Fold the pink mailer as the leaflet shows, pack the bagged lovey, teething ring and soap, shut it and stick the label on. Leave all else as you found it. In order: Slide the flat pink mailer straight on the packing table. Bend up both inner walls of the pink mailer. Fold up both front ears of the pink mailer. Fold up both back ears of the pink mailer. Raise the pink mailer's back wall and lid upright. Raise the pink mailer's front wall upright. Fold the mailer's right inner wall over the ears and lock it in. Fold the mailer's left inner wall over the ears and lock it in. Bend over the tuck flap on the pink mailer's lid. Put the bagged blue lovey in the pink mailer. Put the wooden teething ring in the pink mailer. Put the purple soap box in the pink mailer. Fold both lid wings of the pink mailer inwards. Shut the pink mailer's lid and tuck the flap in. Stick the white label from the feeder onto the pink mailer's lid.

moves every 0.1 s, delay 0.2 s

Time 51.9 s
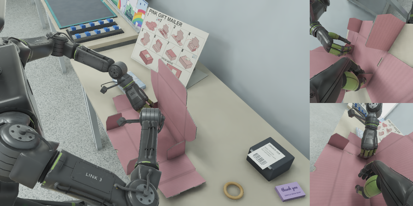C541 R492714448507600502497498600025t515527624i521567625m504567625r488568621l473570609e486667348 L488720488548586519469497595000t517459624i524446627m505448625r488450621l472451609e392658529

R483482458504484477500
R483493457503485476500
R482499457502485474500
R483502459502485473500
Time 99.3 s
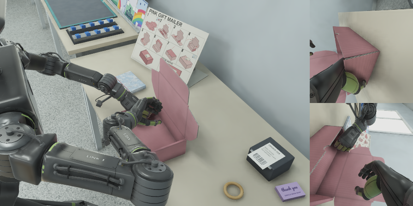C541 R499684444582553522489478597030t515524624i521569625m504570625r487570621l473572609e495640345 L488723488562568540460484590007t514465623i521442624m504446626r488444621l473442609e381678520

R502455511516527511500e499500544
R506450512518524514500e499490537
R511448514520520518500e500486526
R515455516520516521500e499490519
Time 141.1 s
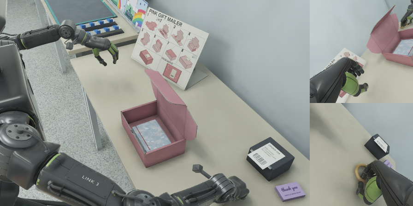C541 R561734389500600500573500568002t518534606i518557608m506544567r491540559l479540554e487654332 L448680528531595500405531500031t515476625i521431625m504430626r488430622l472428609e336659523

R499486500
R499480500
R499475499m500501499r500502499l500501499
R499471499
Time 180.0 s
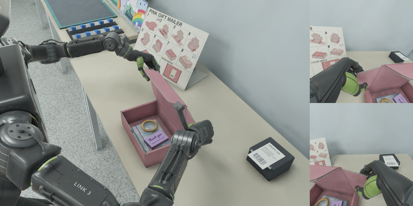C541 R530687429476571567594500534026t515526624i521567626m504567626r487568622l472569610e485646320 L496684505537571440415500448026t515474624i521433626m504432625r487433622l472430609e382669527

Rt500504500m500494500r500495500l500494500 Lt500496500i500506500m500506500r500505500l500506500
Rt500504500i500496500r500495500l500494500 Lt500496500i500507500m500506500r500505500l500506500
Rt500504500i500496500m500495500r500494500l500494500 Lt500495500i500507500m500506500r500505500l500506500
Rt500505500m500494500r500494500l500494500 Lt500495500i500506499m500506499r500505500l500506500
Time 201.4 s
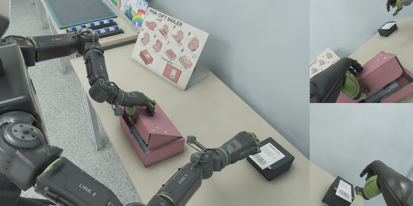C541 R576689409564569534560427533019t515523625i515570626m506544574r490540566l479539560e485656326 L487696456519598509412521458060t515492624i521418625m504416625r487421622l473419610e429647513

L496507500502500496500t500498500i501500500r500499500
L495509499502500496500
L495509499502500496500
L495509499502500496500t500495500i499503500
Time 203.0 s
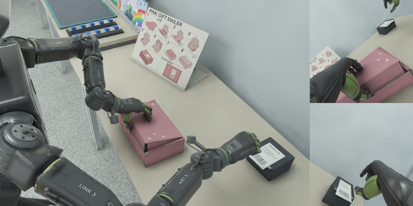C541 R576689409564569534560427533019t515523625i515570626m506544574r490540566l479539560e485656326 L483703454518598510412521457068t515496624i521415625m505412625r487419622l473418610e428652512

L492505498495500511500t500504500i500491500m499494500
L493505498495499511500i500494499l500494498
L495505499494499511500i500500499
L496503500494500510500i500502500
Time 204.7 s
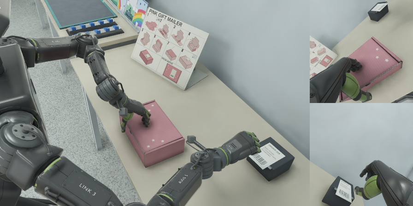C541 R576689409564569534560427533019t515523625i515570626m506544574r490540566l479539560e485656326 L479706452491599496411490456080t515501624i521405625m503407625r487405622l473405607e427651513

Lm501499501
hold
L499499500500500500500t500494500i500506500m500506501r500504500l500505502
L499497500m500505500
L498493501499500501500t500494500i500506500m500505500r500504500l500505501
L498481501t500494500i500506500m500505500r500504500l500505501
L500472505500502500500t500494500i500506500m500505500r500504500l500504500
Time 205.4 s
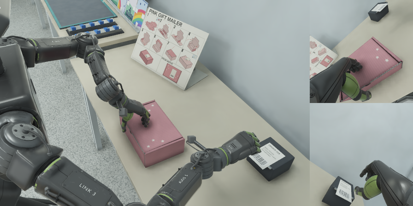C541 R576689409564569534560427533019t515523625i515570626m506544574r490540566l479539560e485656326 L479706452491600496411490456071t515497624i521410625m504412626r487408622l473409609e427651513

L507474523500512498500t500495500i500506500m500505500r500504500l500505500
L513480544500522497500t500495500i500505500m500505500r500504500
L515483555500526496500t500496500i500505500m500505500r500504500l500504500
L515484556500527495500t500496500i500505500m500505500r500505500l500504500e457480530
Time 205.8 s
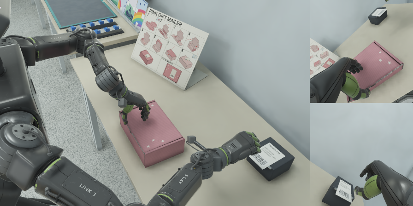C541 R576689409564569534560427533019t515523625i515570626m506544574r490540566l479539560e485656325 L480697456491600496408490463058t515490624i521417625m504417625r487413622l473416609e424646518

L515484554500527495500t500496500i500505500m500505500r500505500l500504500
L515484550501525495500t500496500i500505500m500505500r500505500l500504500
L509490531501515496500t500496500i500505500m500505500r500505500l500504500
L502496510500505498500t500496500i500504500m500505500r500505500l500504500
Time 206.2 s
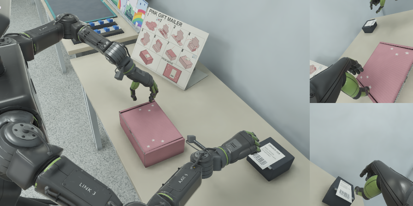C541 R576689410564569534560427534019t515523625i515570626m506544574r490540566l479539560e485656326 L487690480495600499400495503047t515485624i521424625m504424625r487419622l473421609e406637531

L499499500t500496500i500504500m500505500r500506500l500504500
Lt500496500i500504500m500505500r500506500l500504500
Lt500496500i500504500m500505500r500506500l500504500
Lt500496500i500504500m500505500r500506500l500504500
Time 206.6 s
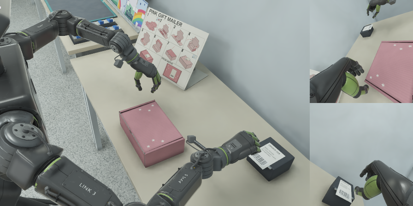C541 R576689410564569534560427534019t515523625i515570626m506544574r490540566l479539560e485656325 L490687488499600499401499516036t515480624i521430625m504430625r487426622l473426609e401636533

L498500500t500496500i500504500m500505500r500506500l500505500
Lt500496500i500504500m500505500r500506500l500505500
L498500500t500496500i500504500m500506500r500506500l500505500
Lt500496500i500505500m500506500r500506500l500505500
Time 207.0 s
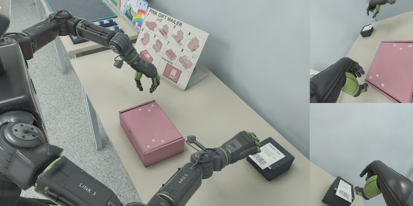C541 R576689410564569534560427534019t515523625i515570626m506544574r490540566l479539560e485656325 L490687488499600499401499516025t515476624i521435625m504437626r487434622l473432609e401636533

Lt500495500i500505500m500506500r500506499l500505500
Lt500495500i500505500m500506500r500506499l500505500
Lt500495500i500505500m500506500r500506500l500505500
Lt500495500i500505500l500505500
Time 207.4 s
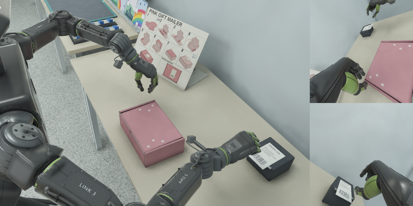C541 R576689410564569534560427534019t515523625i515570626m506544574r490540566l479539560e485656325 L490688488499600499401499516014t515471624i521440625m504444626r487441622l473438609e401636533

Lt500495500i500505500r500504500l500505500
R500505499 Lt500495500i500505500l500504500
R502522496501498499500 Lt499495500
R504536495501496499500 Lt499495500
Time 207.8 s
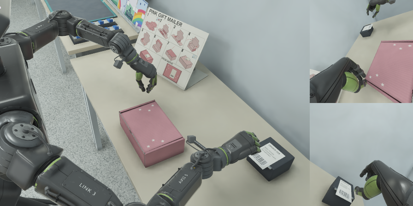C541 R576689410564569534560427534019t515523625i515570626m506544574r490540566l479539560e485656325 L490688488499600499401499516002t516464624i521446626m504450626r487447622l473445609e401636533

R504542496 Lt500498499i500502499m500500499
R506538499500498500500e489534524 Lt501489496i499507497m500503498
R509532504e497522529 Lt503478491i499512495m500505497
R512522508e508505529 Lt502486495i499508497m500503499
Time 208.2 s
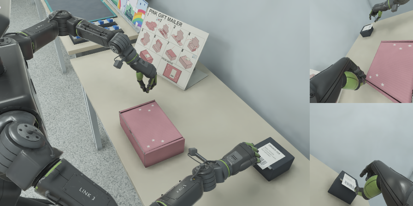C541 R578703408563568537559427535019t515523625i515570626m506544574r490540566l479539560e481668330 L490688488499600499401499516000t515460625i521449626m504450625r487449622l473447609e401636533

R513509510e513494525 Lt501497499i500503499m501500500
R513500509 Lt501500500i500503499
R511498508 Li500503499
R509497506 Lt500498499
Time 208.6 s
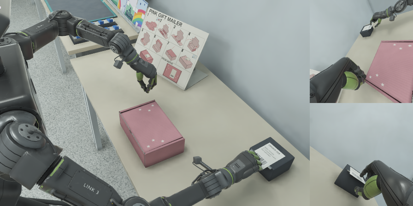C541 R583714411562568538558427536019t515523625i515570626m506544574r490540566l479539560e482672341 L490688488499600499401499516000t515457623i521449626m504451625r487449622l473447609e401636533

R505497503 Lm499500500
hold
L499499499
hold
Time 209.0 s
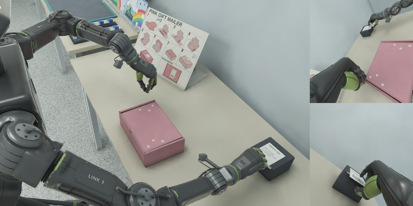C541 R588713413563568538558427536019t515523625i515570626m506544574r490540566l479539560e486669347 L490688488499600499401499516000t515459624i522449626m504450625r487449622l473447609e401636533

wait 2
R497498499
hold
Lt501497499i499503499
hold
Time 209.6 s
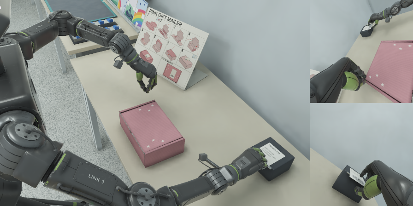C541 R588713413563568538558427536019t515523625i515570626m506544574r490540566l479539560e486669347 L490688488499600499401499516000t514459624i522449626m504450625r487449622l473447609e401636533

hold
Rt500507500i500494500
hold
Rt500506500i500494500
Rt500505500i500494500
Rt500505500i501494500
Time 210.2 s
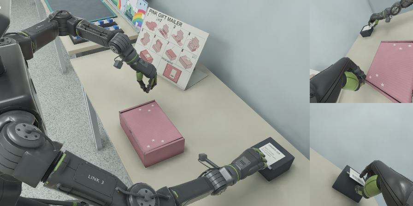C541 R587713413563568538558427536012t515528625i515566626m506544574r490540566l479539560e486669347 L490688488499600499401499516000t515459624i521449626m504450625r487449622l473447609e401636533

Rt500505500i501493500
Rt500505500i501493500
Rt500505500i501493500
Rt500506499i501494499
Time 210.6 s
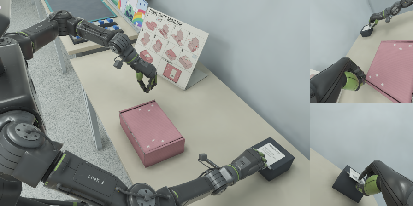C541 R587713413563568538558427536002t515534625i516559626m506544574r490540566l479539560e486669347 L490688488499600499401499516000t515459624i521449626m504450625r487449622l473447609e401636533

Rt500507499i500498499
Rt500506498i501493498l500500499
Rt501509497i502488496m500500498r500500498l500500498
Ri502486496m500500497r500500497l501500497
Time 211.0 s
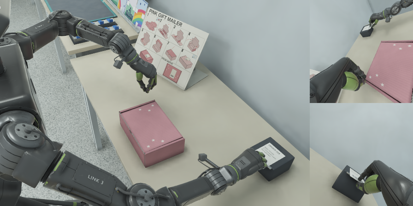C541 R587713413563568538558427536000t515537625i516556626m506544574r490540566l479539560e486669347 L490688488499600499401499516000t515459624i521449626m504450625r487449622l473447609e401636533

Ri502488496m500500497r500500497 Li500502499
R498499500t501509497i502488496m500500497r500500497l501501497
R498498500t501511496i502488496m500500497r500500497
R498496499t501514495i502489496m500500497r500500497l500500498
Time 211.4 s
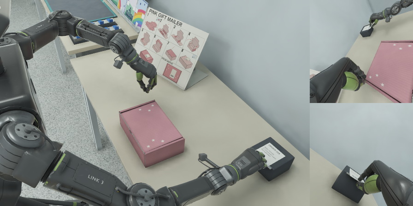C541 R587713413563568538558427535000t515538625i516553626m506544571r490540563l479539557e486669347 L490688488499600499401499516000t515459624i521449626m504450625r487449622l473447609e401636533

R498493499m500500497r500500497l500500498
R497491499 Li500503499
R497489499i501489496m500500497r500501498l500501498
R496486499
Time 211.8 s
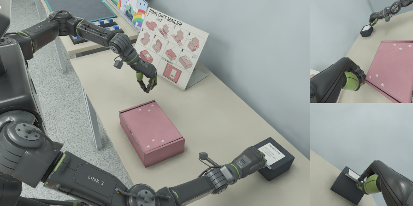C541 R588711413563568538558427536000t515539624i517551625m506544567r490540560l479540554e486669346 L490688488499600499401499516000t515459624i521449626m504450625r487449622l473447609e401636533

R497481500
R498477500t502511497i502492497m500501498r500501498l500501498
R499473500 Li499503499
R498472501
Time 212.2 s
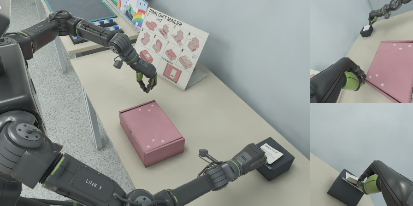C541 R587706413563568538558427536000t515539624i517549625m506544564r490541558l478541552e484670343 L490687488499600499401499516000t515459624i522449626m504450625r487449622l473447609e401636533

R498469500t502511496r499502499
R498471499
R498482499
hold
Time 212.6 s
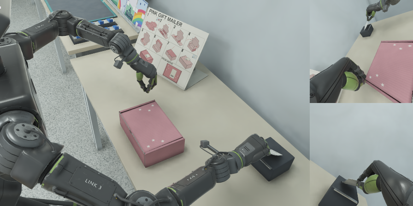C541 R587694413563568538558427536000t515539624i518549625m506545563r490542556l478542551e487662338 L490688488499600499401499516000t515459624i521449626m504450625r487449622l473447609e401636533

hold
hold
hold
R476488513501505497500
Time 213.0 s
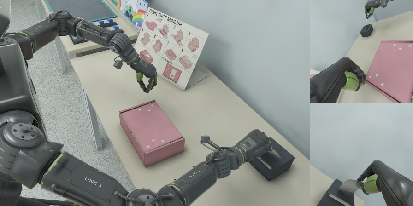C541 R587690413563568538558427536000t515539624i518549625m506545563r490543556l478542551e488658336 L490688488499600499401499516000t515459624i521449626m504450625r487449622l473447609e401636533

R454480525501510495500
R444482526501510496500
R443485526501508496500t503512496i500493497
R443488525501505497500
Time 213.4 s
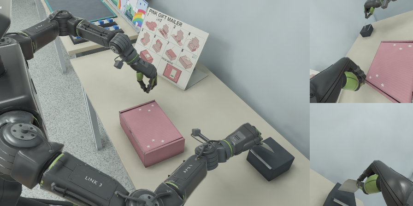C541 R578686418568565534557424531000t515539624i518549625m506545563r490543556l478542551e489655333 L490688488499600499401499516000t515459624i521449626m504450625r487449622l473447609e401636533

R444492523502503498500e499509508
R443495520503500499500e498510507
R441498519503497500500e497512505
R440499518504495500500e496513506 Li500502499
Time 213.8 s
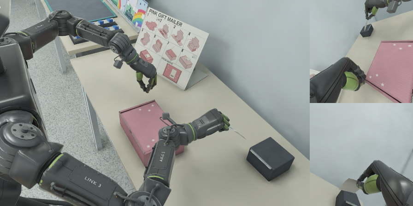C541 R554680429573561529556421524000t515539624i517549625m506545563r490543556l478542551e488658334 L490688488499600499401499516000t515459624i521449626m504450625r487449622l473447609e401636533

R440499518504495500500e495516509
R441500519503497499500e495519517
R443503520e495522525
R444507522500499498500e493525531
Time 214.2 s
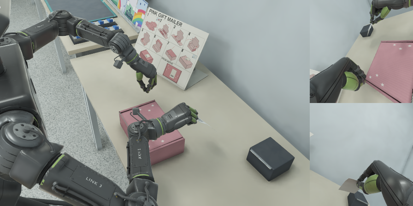C541 R529680437572559537555420523000t515539624i517549625m506545563r490543556l478542551e486664337 L490687488499600499401499516000t515459624i521449625m504450625r487449622l473447609e401636533

R444512523499499498500e489527535 Li500503499
R445515523498500497500e485528539
R449515522498501497500e482526539
R469510513t505512496i501494498
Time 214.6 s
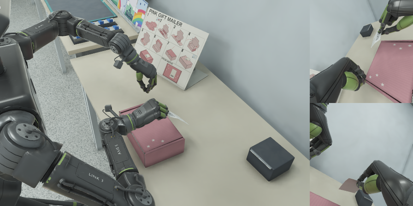C541 R504683447572557538552418524000t515539624i517549625m506545563r490543556l478542551e482675350 L490688488499600499401499516000t515459624i521449625m504450625r487449622l473447609e401636533

R490502503500500499500
hold
hold
hold
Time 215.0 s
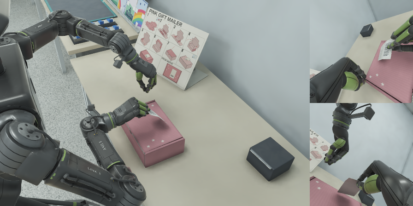C541 R489687454575556537550417525000t516539624i517550625m506545563r490543556l478542551e477682361 L490688488499600499401499516000t515459624i522449625m504450625r487449622l473447609e401636533

hold
R500499499 Li499503499
R501500499
hold
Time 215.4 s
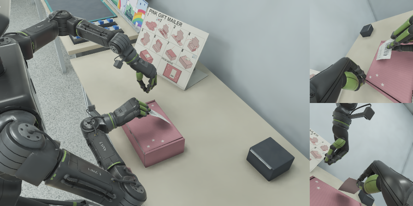C541 R490687453574556537550417525000t516540624i517550625m506545563r490543556l478542551e477682360 L490688488499600499401499516000t515459624i522449625m504450625r487449622l473447609e401636533

hold
hold
R495509497
R490520494 Li500503499
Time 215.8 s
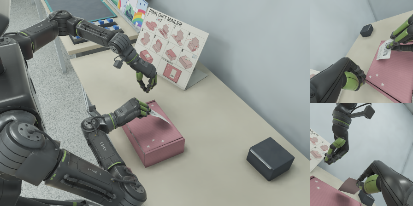C541 R490688453574556537550417525000t516540624i517550625m506545563r490543556l478542551e477682360 L490688488499600499401499516000t515459624i521449625m504450625r487449622l473447609e401636533

R487524493
R487523493e493507497
R489520493
R491517494
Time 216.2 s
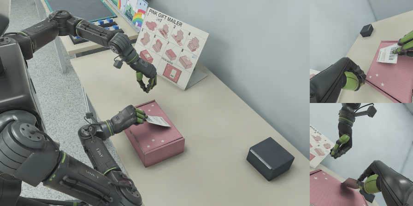C541 R486696451574556537550417525000t516540624i517550625m506545563r490543556l478542551e474685359 L490688488499600499401499516000t515459624i521449626m504450625r487449622l473447609e401636533

R492514495
R494511497
R496505498
R498501498
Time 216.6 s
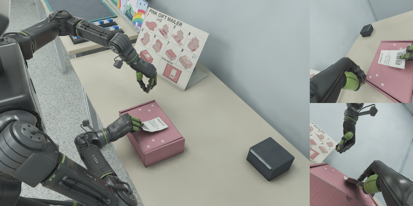C541 R482704449575556537550417525000t516540624i517550625m506545563r490543556l478542551e471688358 L490688488499600499401499516000t515459624i521449626m504450625r487449622l473447609e401636533

hold
R500499499
L502500494
R501499500 L512505472
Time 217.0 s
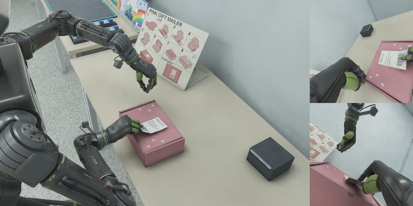C541 R482705449574556537550417525000t516540624i517550625m506545563r490543556l478542551e470689357 L490688488499600499401499516000t515459624i521449626m504450625r487449622l473447609e401636533

R503499500 L523511449501500499500
R504499499500501500500 L525514445
R504499499 L520516453501499499500e536512475
R502499500 L513519463e527512478
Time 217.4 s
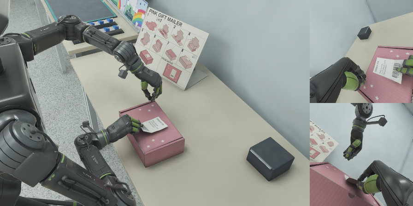C541 R483705450575556537550417525000t516540624i517550625m506545563r490543556l478542551e470688357 L496691474499600500401500516000t515459624i521449626m504450625r487449622l473447609e411639529

R501498501500501500500 L508521471e520513481
L504520482
R500499500 L500517492
L498514497
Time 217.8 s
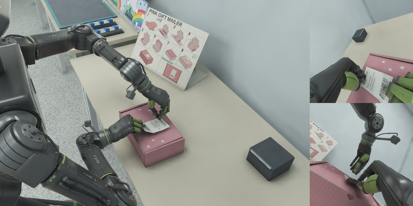C541 R484704450575556535550417524000t516540624i517550625m506545563r490543556l478542551e470688358 L502700459500600501401500515000t515459624i521449626m504450625r487449622l473447609e424644518

L498511499
hold
L499501500
L499500500
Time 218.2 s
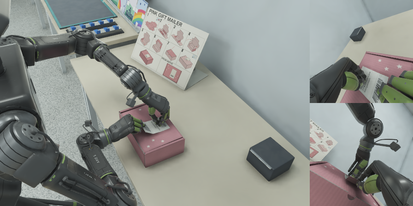C541 R484705450575556535551417524000t516540624i517550625m506545563r490543556l478542551e470688358 L502706458500600500401500515000t515459624i521449625m504450625r487449622l473447609e424649516

hold
hold
L499502500
L499503500
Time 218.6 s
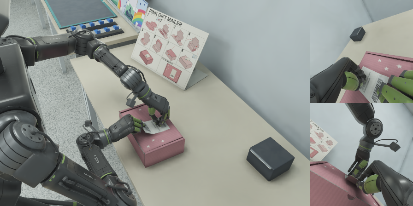C541 R484704450575556535550417524000t516540624i517550625m506545563r490543556l478542551e470688358 L502706458500600500401500515000t515459624i521449625m504450625r487449622l473447609e424649517

L499504500
Rt504513495 Lt502485494i499508496m501503498
L498505500t504473487i498515493m501507496
L498505500500500501500t505467482i498519491m501509495
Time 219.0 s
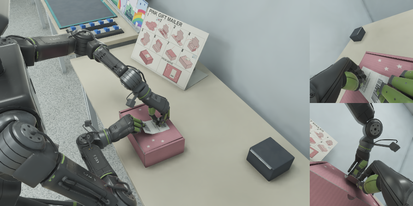C541 R484704450575556535550417524000t516540624i517550625m506545563r490543556l478542551e470688358 L502706458501600500401501515000t514459624i521450625m504451625r487449622l473447609e424649516

hold
Rt503511496i501492497 L497506498t505472485i496516492
Lt506473484i497517491
hold
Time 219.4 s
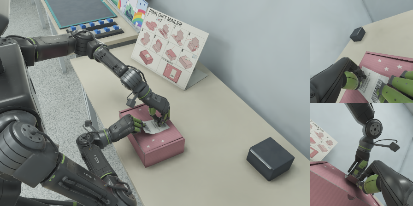C541 R484704450575556535550417524000t517540624i517551625m506545563r490543556l478542551e470688358 L503707458501600500401501515000t513453622i521451625m505451625r487449622l473447609e424649516

hold
Lt505477486i498515492m500507496
R499499499t502509497i500494498 Lt503484492i498510496m499505498
Rt501503499i500498499 Lt502493496i500506498m499502499
